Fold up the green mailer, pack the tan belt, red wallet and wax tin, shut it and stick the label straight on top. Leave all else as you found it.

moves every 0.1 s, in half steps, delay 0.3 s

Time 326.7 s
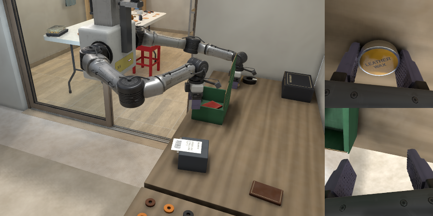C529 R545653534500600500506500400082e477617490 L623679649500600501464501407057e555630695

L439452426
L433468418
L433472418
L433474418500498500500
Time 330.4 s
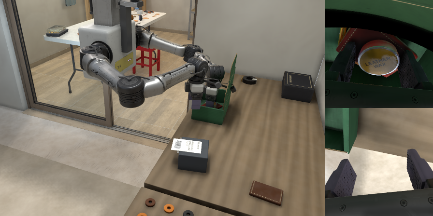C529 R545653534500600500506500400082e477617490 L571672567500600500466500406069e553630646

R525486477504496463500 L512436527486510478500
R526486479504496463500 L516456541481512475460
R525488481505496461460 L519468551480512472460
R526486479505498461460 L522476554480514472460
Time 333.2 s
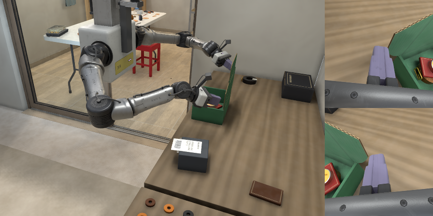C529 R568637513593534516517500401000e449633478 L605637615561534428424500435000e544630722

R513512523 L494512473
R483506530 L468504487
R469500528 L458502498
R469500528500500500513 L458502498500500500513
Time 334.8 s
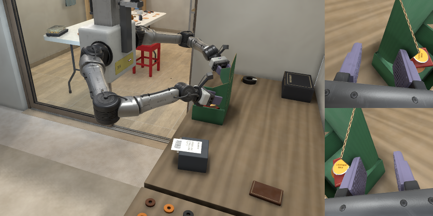C529 R570642529585534540543500410049e455629480 L596641601540534415409500458056e548626717

R529500527500464500497 L503500459500536500496
R530500531500462500500 L501500454500538500500
R528500535500462500481 L498500455500538500481
R524500536500462500500 L493500459498538499500
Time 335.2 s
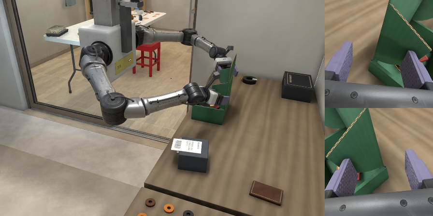C529 R575641532574534558561500421076e462633484 L598641596521535409402500478076e551623711

R518500534500462500466 L491500463498538499477
R515500530498462499500 L490500467501538498500e512504432
R514500526498464499469 L490502467501538498478e511496430
R511500518500474500500 L492500474500528500500
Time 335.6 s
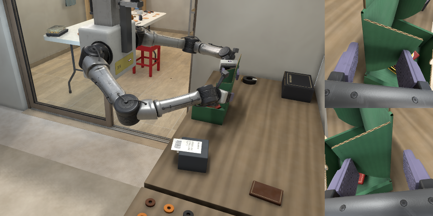C529 R580641539555534576581500441067e474639493 L597641587494534406400500506058e554633697

R507500515500486500473 L494500481500516500479
R502502511500494500500 L496500488
R503500510500498500490 L497502490503502499490
R503500503499500502495 L500502494502500501495
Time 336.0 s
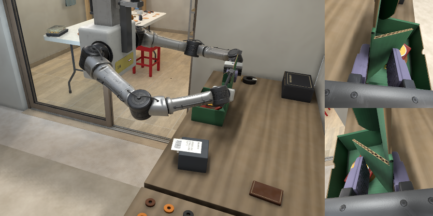C529 R583641545535533588593500463031e486637502 L596641581471534410405500531028e556634684

R504500501 L501502496
hold
R501502503
R501502503498502499495 L499502497501498498497
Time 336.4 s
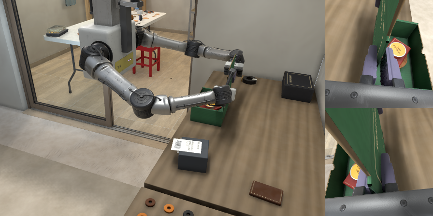C529 R583641546532533589594500466011e488637504 L596641579468534412406500534010e556633681

R501502503498502499495
R499502502499502497495 L496502499
R492502506496502488500 L489502502496500488500
R482504509490502473500e469514474 L478504507490500473500
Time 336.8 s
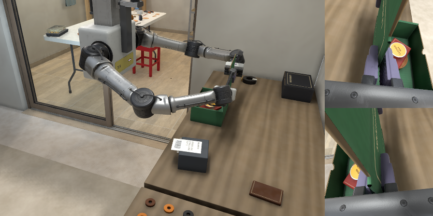C529 R584641546532534589594500466010e488637504 L596641579468534411406500534007e556633681

R475506512486502466500 L471506509488500466500
R475508512487502464500 L470508509487498464500
R475510511487502464500 L472512507487498464500
R475514511487502464500 L472514507487500464500e487520538
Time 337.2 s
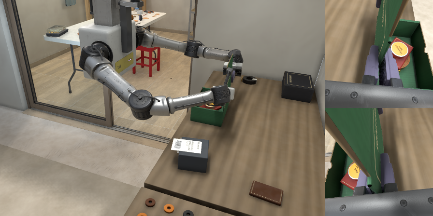C529 R582641547535533588594490467010e485638501 L594641580471534410406510534007e556635684

R477516511487502464500 L474516508487500464500e488518534
R477518511487502464500 L474518508487500464500
R478520509486502466500 L475520506487500464500
R480522510486502466500 L477522507486500466500
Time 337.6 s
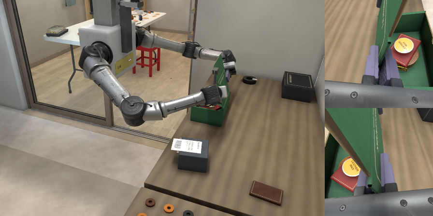C529 R577643549543531584587462469010e477644497 L589642582480532407413537531007e553639692

R480524510489502465500e468530495 L477524507486500466500
R482524509488502466500e469530498 L479526506486498466500
R483526507488500466500e472536503 L482526504486498466500
R485526507488500466500e474540508 L484526505488500466500
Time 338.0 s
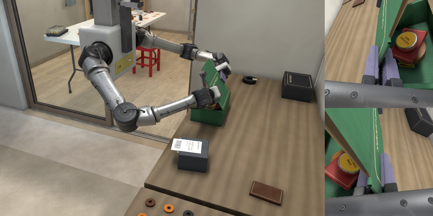C529 R572646550552527581574438474010e470650495 L584645584488527404426562527007e550645698

R490520505493500478500e483526507 L489520502493500478500
hold
hold
hold
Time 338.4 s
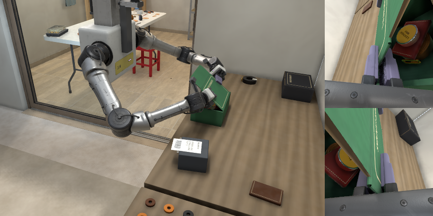C529 R568650552558520579555419481010e464657495 L580650585494520402445581520007e546652702

L500500500500500500500
hold
hold
hold
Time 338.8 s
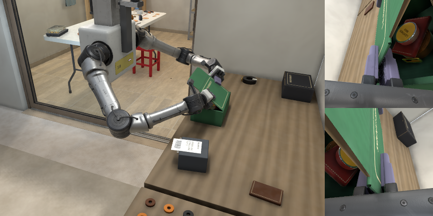C529 R568651552558519579552416482010e463658495 L580650585495519402448583518007e545653703

L500500500499500502512
hold
hold
hold
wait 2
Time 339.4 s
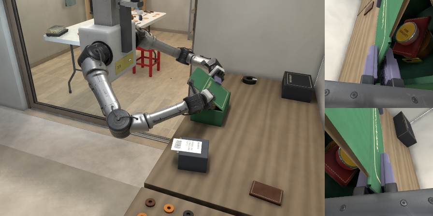C529 R568651552558519579552417482010e463658495 L580650585494519402448583519014e545653702

L499500508500498500500
L500496532
L502492556
L504490569
L504484563506498502500
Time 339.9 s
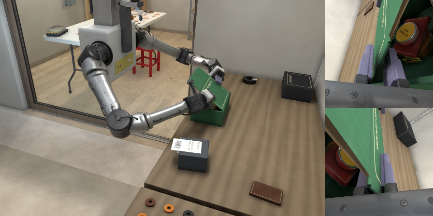C529 R568651552558519579552417482010e463658495 L580650586495519402448583518019e545653703

L505468542517494506500e509438541
L508450526528488510500
L510444520534486512500
L508444520535484510500
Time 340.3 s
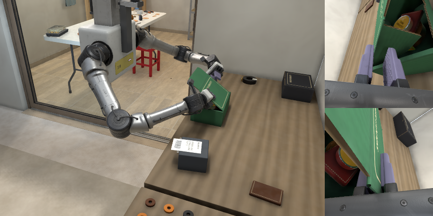C529 R568651552558519579552416482010e463658495 L580648598496520402447583519019e542651713

L507444517535484510500
L504444512535484510500
L497446501534484512500
L488452485534486512540
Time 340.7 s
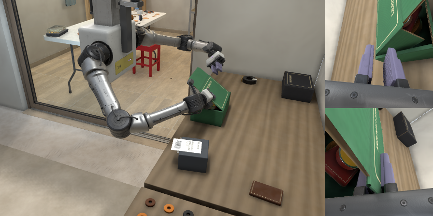C529 R568651552558519579552417482010e463658495 L582637603503541409439573531019e546632718

L481466468537486510540
L475482456535484510540
L473496449535484510540
L471502448534484512540e521452420
